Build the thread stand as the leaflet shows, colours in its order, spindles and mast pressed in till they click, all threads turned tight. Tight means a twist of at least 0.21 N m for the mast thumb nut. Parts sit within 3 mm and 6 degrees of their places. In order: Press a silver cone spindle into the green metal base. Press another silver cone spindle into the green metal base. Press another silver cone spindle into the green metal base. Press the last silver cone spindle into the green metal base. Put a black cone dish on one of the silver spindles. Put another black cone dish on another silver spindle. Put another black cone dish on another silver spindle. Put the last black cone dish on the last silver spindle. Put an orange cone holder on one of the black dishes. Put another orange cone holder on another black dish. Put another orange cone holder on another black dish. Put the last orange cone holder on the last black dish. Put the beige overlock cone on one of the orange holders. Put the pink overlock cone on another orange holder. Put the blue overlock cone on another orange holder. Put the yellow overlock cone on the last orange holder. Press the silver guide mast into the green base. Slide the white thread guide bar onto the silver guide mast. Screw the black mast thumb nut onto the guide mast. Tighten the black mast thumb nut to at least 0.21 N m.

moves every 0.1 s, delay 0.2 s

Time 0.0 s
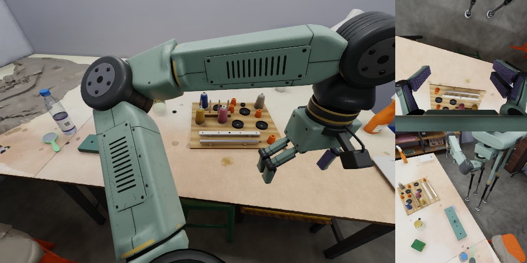C542 R547576306500600500401500485120e461538322

hold
R500497500
R500491500e500492500
R500486500e500485500
R500486500e500484500
R500493500e500491500
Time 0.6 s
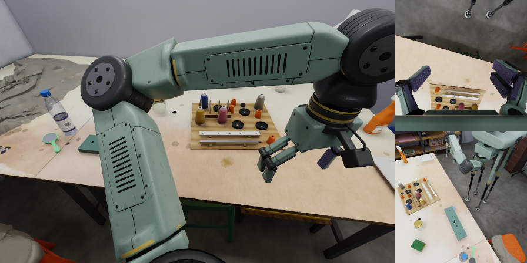C542 R547576306500600500401500485120e461538322

hold
hold
hold
hold
B501499500
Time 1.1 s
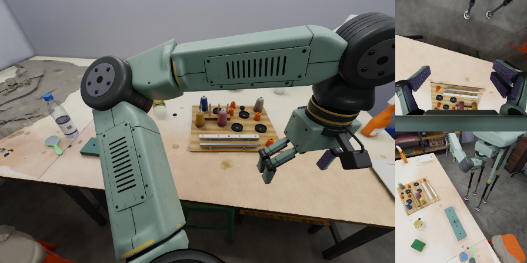C542 R547576306500600500401500485120e461538322

B507494502
B517486504
B528477506
R501501502 B536470507
B543465509
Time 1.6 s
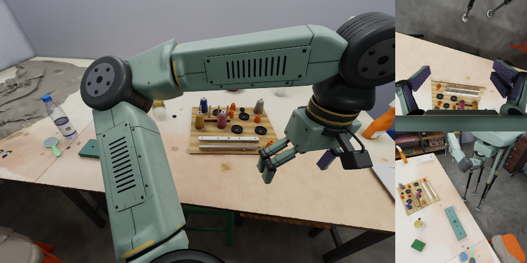C542 R547576306500600500401500485120e461538322

B547461510
B548460511
B548460510
B544464509
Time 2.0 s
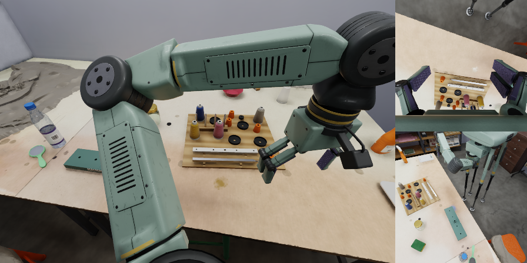C542 R547576306500600500401500485120e461538322

B539468508
B531474507
B522481505
B512490503
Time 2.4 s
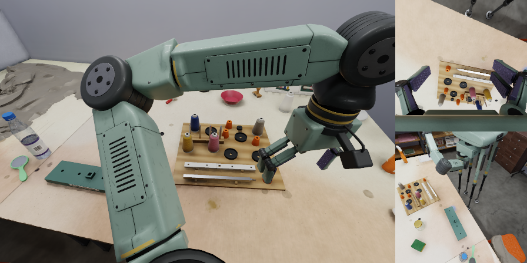C542 R546576306500600500401500485120e460538322

hold
hold
hold
hold
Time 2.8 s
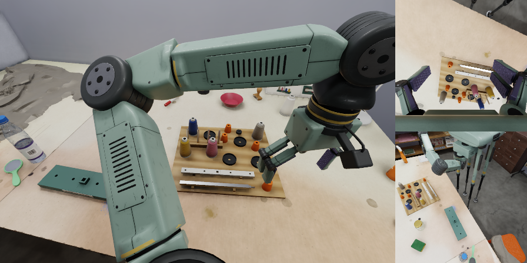C542 R547576306500600500401500485120e461538322

hold
hold
hold
R494503508501502500460
R486506518503504500460
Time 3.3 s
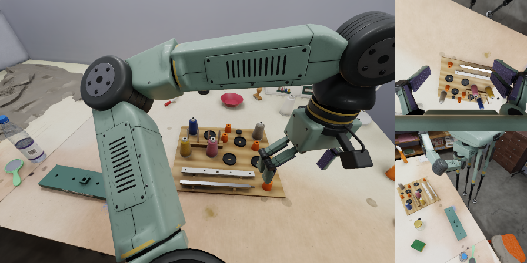C542 R547576306500600500401500485120e461538322

R476509531505507501460
R471511540507508501460e470520494
R468513544508509501460e463511484
R467514544508510500460e462508479
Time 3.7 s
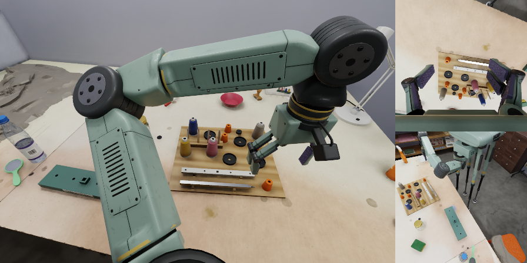C542 R538579317500600506400500493100e452545321

R466513545509510500460e462503474
R467513545509510500460e466509477
R466513546509510500460e469517481
R467513544508510499463
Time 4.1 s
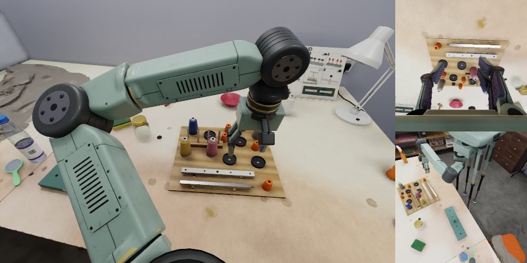C542 R525585335501599517400500507063e437548312

R466513545508510499500
R467513544508510499500
R468513544508509499500
R468513545509509498500
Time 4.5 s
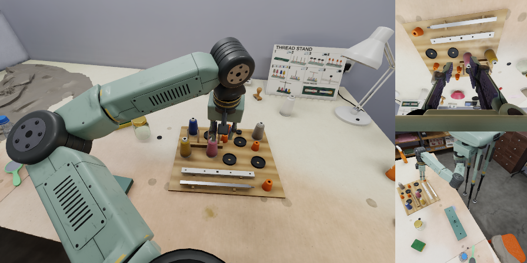C542 R511591353506596527402500522027e427559306

R467514545509510498500
R467514544508510498500
R468515543508509497500
R470516541507509497500
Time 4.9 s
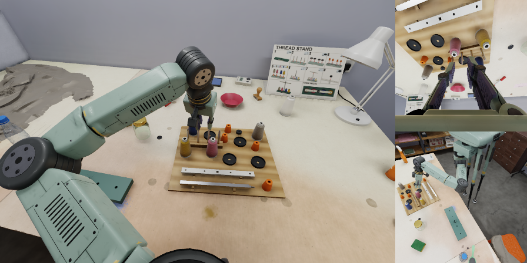C542 R498596371513593535406500535026e421570300

R475518535506508498500
R481518527505506498500
R490517514
R496514506
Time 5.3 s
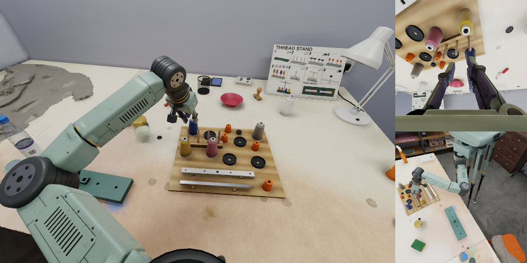C542 R487603385521589540411501545026e418579297

R500509501501500500500
hold
hold
R500500500
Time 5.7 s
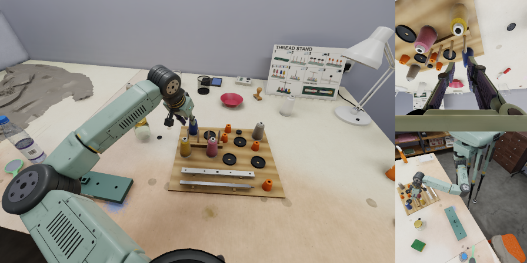C542 R486607387522588542411500546026e418582296

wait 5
R498506506
R495513510
R496522509e502515501
R498529504
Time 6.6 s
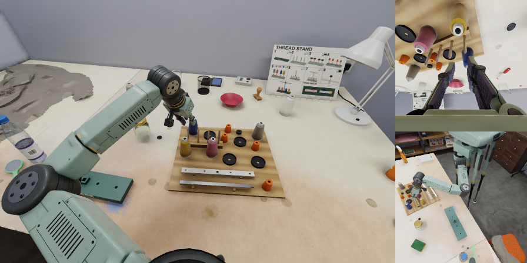C542 R486609388522588542411500546026e418583297

R500537501
R500539500500500500492
R500532500
R500521500
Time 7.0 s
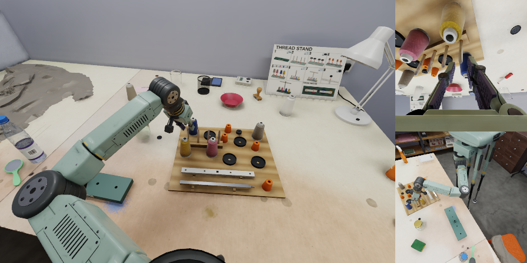C542 R485621390522588542411500546026e418591295

R500510500
R500504500
R500500500
R500500500500500500482
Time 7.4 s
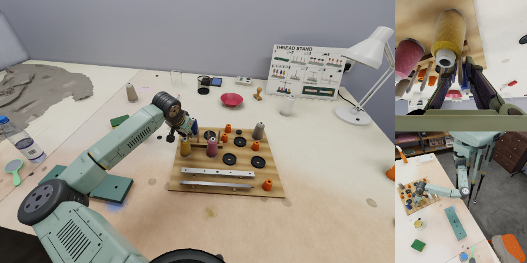C542 R485629390522588542411500546018e418594294

hold
hold
hold
hold
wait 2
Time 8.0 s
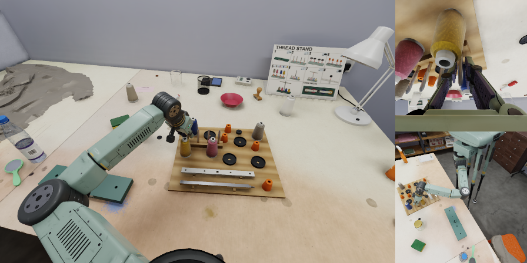C542 R485629390522588542411500546010e418594294

hold
hold
hold
R500489499
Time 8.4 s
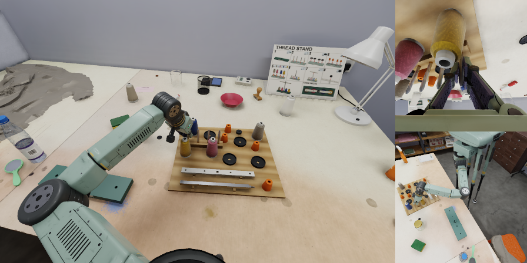C542 R485629390522588542411500546007e418594294

R499479499
R495473498500498501500
R488476496500496500500e496491496
R471481491500492500500
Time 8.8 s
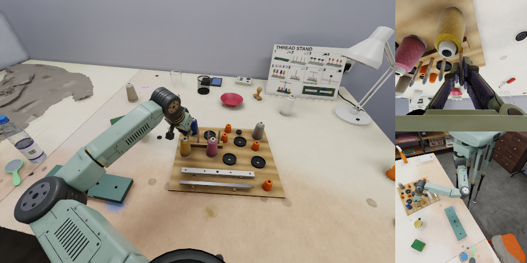C542 R484622390521588542411500545007e418590295

R455487485500487500500
R445492482500484500500
R444496481500484500500
R443499481499484500500e486503464
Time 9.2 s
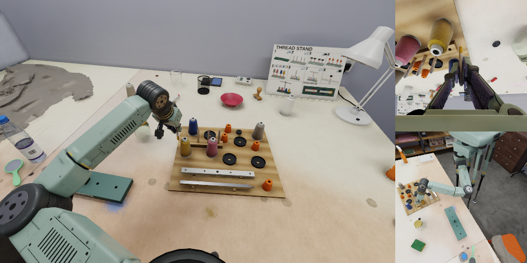C542 R469616384514588545405500530007e412588285

R445500481499484500500e489506466
R445501481500483500500
R443501480500483501500
R443501480500484501500
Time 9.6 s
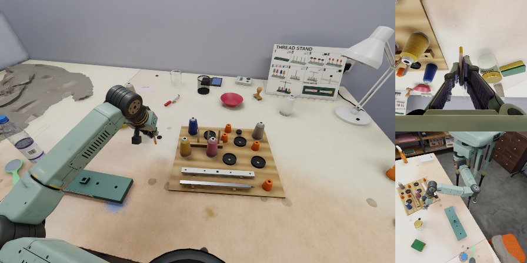C542 R446616376504588547400500508007e407590270

R444500481499484500500
R444500481499483500500e496501472
R443500481500483500500e498502476
R444501481500484500500e498501475
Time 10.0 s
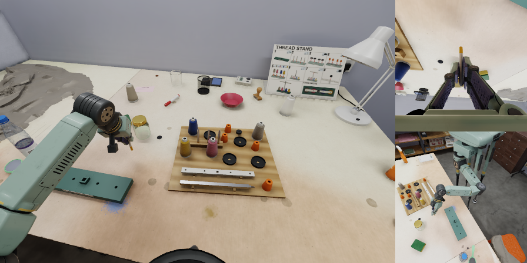C542 R423616368493588546401500484007e405590257

R444500480500484501500e499500478
R445500480500484501500
R444500480500483500500
R444500481500483500500
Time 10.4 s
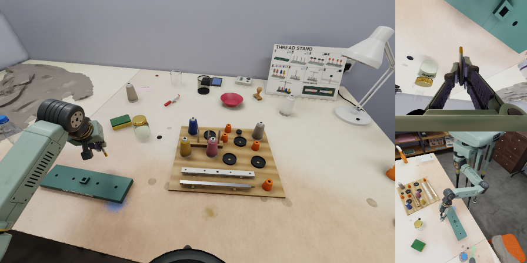C542 R400616360482588544407500462007e404590247

R443500481500483501500
R444502480500484501500e500498492
R447504481500485500500e500500496
R453506483500486500500e500500497
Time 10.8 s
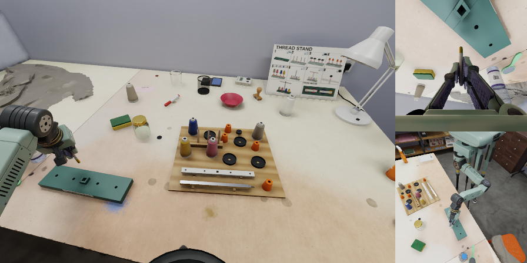C542 R377617352473588538419500442007e404589243

R463509487500489501500e500501499
R478512492500493501500e501506498
R492513497
R499509500
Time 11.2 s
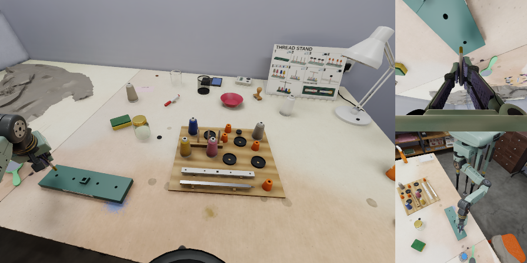C542 R361620346467588533429500430007e404590241

hold
hold
hold
hold
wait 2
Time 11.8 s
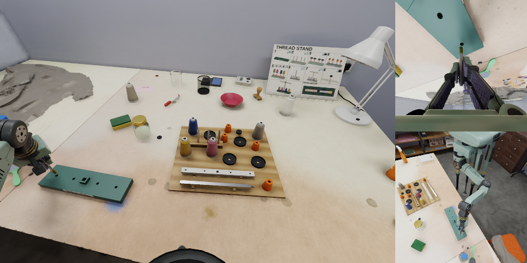C542 R361622346467588533429500430007e405591241

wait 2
R500505499
R500509497499500501500
R500512498
R500510499
R499507500
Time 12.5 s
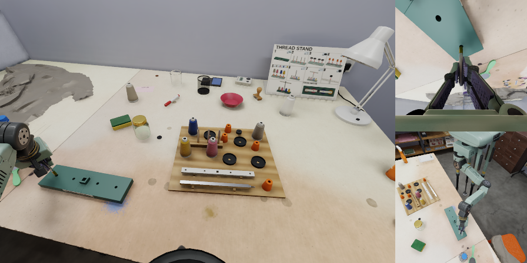C542 R361625345466588533429499430007e405592241

hold
R500500500
hold
R500501500
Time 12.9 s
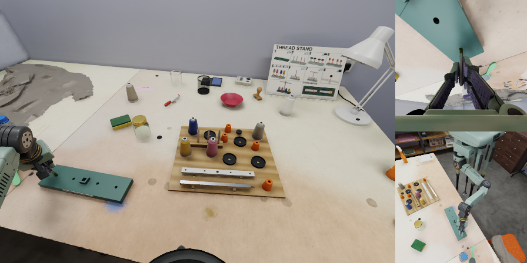C542 R361627346466588533429499430007e405593240

R500505500
R500509500
R500511500
R500510500
R500510499
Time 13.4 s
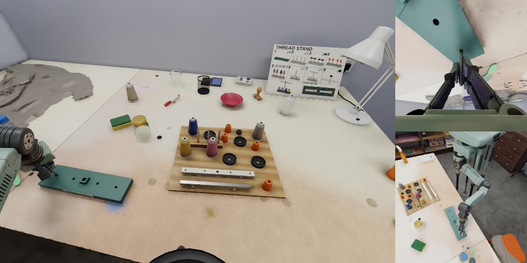C542 R361629346466588533429499430007e405594240

R500509500
R500503500
R500498500
R500496500
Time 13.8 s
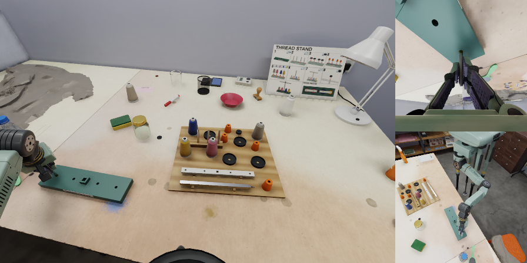C542 R361630346466588533429499430007e405594240

hold
hold
R500496499500500500518
hold
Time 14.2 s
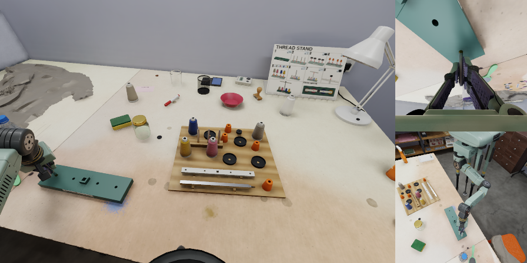C542 R361629346466588533429499430007e405594240

hold
R501501500
hold
hold
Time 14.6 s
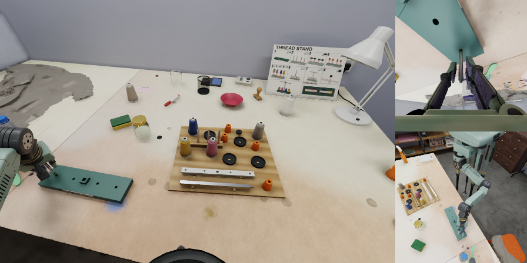C542 R361628345466588533429499430026e405593240

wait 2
R500489500
R500476500
R501459500e497481504
R504451501500501500500e497476505
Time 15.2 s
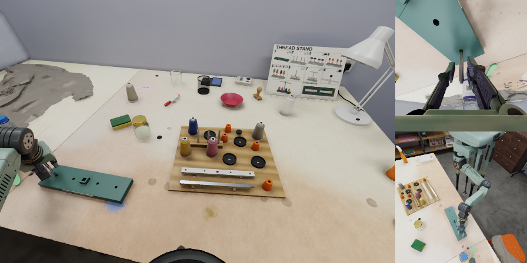C542 R361626345466588533429499430026e405591240

R513450502500503500500e498477503
R525457503500506500500
R539473505500510500500
R548488507500512500500
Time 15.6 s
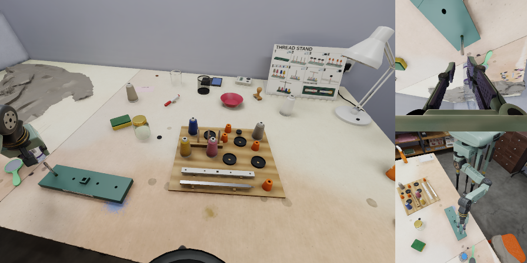C542 R364607346467588534427499432026e404582242

R554497509500514500500
R557500510500515499500e500505502
R557501510500515499500e500506506
R557501511500514499500e500506510
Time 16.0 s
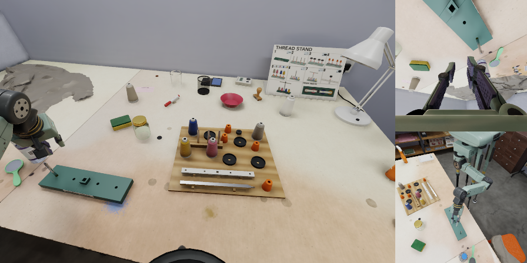C542 R384602349473588539416499446026e404582241

R558500513500515499500
R557501514500515499500
R557501515500515500500
R556500515500515500500
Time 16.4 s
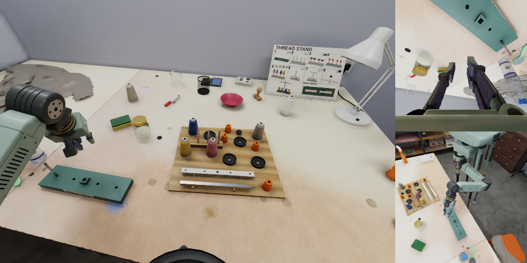C542 R407602354482588544407499464026e403583246

R557500517500516499500
R555500517500515499500e502502529
R555500518500515499500
R555500519500515499500
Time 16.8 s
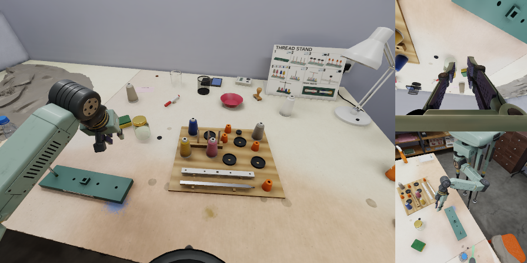C542 R431602360492588547401499484026e404582256

R554500521500515500500
R553500521500515500500
R553500522500515499500
R554500523500515499500e515499543
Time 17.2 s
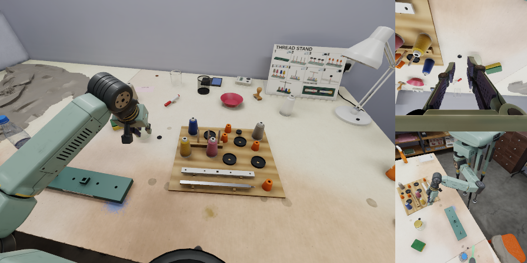C542 R453602368501588547400499505026e406580271

R553500524500514500500
R552500525500514500500
R552501525500515499500
R549502525501514499500
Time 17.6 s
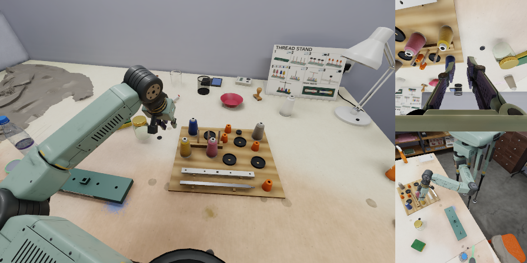C542 R475602378511589545403499525026e413579289

R541508522501512500500
R531515516501509500500
R518519509e509515511
R506518504501502499500e503515503
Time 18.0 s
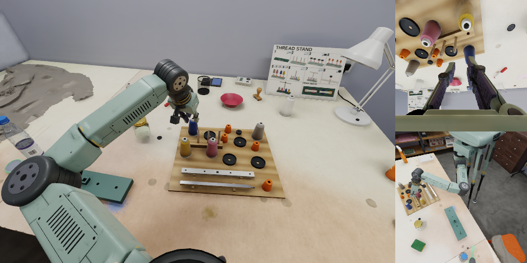C542 R493605388519589542410500543026e421579302

R500511501
R499504500500500500500
hold
hold
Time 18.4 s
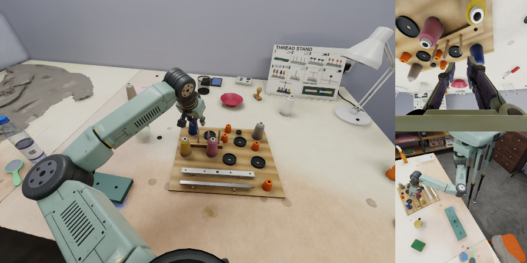C542 R496610389522588542411500546026e422582302

hold
hold
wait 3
R500512500
R500524499
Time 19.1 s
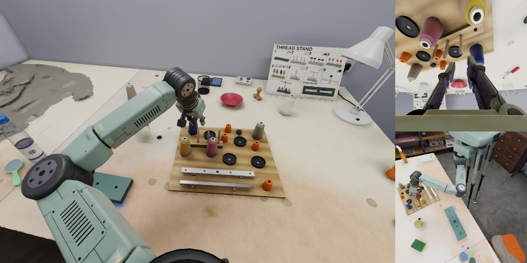C542 R496610389521588542411500546026e422582302

R500536499
R500540500500500500492
R500535500
R500523500
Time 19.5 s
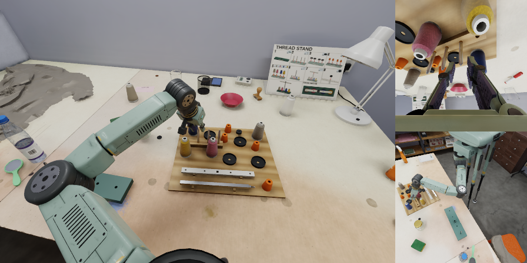C542 R496623389521588542411500546025e421588301

R500512499
hold
hold
R500500500500500500482
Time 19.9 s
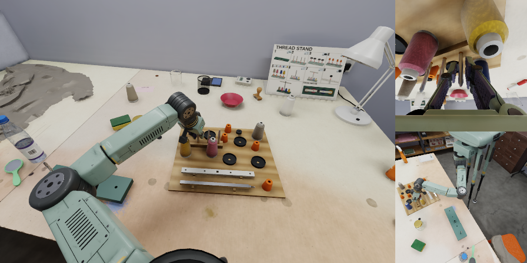C542 R496629389521588542411500546018e421591300

hold
hold
hold
hold
hold
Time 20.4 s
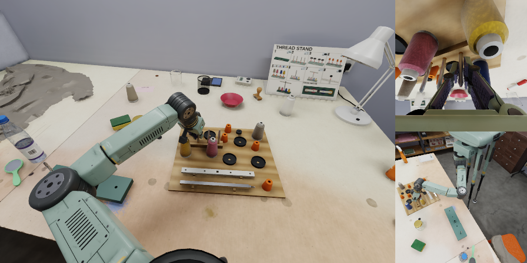C542 R496629389521588542411500546008e421591300

hold
hold
R500489500
R499478500e500492502
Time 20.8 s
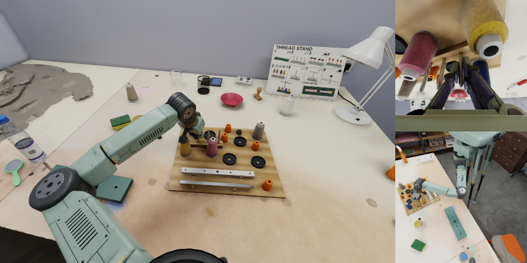C542 R496629389521588542411500546007e421591300

R494471499500499500500
R487472498500497500500
R471479495500493500500
R456488492500490500500
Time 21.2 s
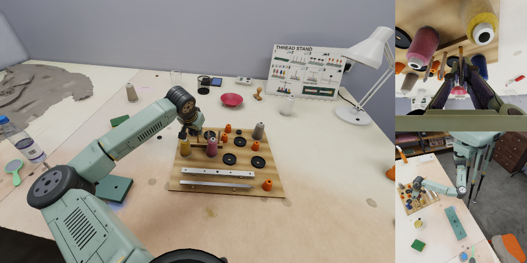C542 R495621389521588542411500545007e420587300

R446496490500487500500
R443499489500486500500e481504465
R445501488500486500500e485506468
R444500487500486500500e485506465
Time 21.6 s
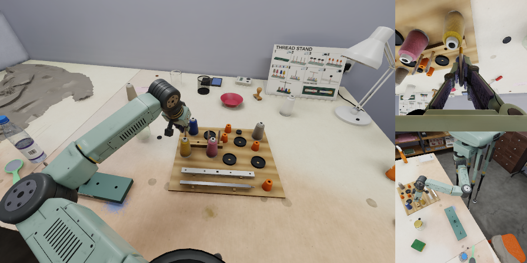C542 R477616385515588545405500531007e413586288

R445500485499487500500
R445500484499487500500
R444500482500486501500
R445500481500486501500
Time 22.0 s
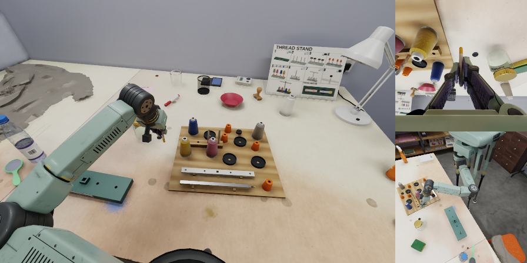C542 R454616380506588546401500512007e408588273

R447500480500486500500e494503469
R447501479500486500500e495504468
R447501477500486500500e496504467
R448500476499486500500e497502469
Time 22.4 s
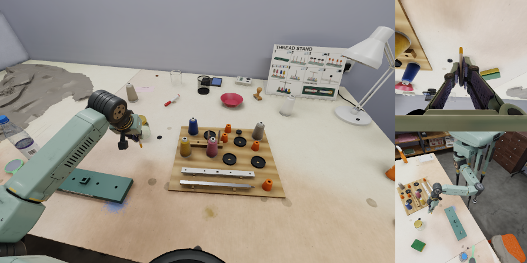C542 R432616372497588547400500492007e405589259

R448500474499486500500e498501470
R449501474499487501500e499501470
R450501473500487501500e500500471
R451500472500486500500e501500472
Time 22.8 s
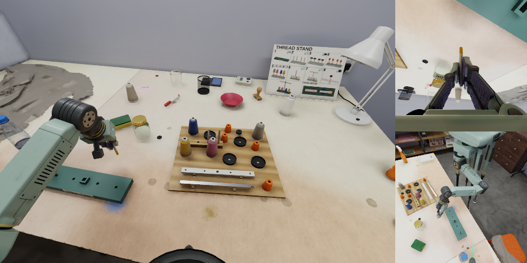C542 R411616361488588545404501473007e404589247

R452501470500486500500e502501475
R453501470500487500500e503502477
R458505473500488500500e503503481
R468510479500491500500e503505485
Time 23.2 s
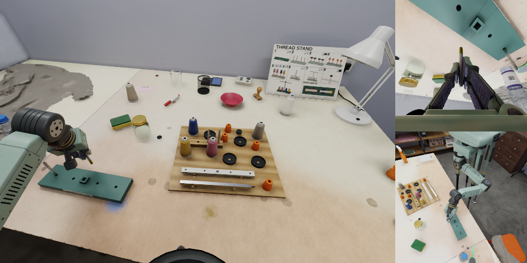C542 R391617349479588542410500455007e405590236

R481514487499494501500e503508489
R492514494
R499510499
hold
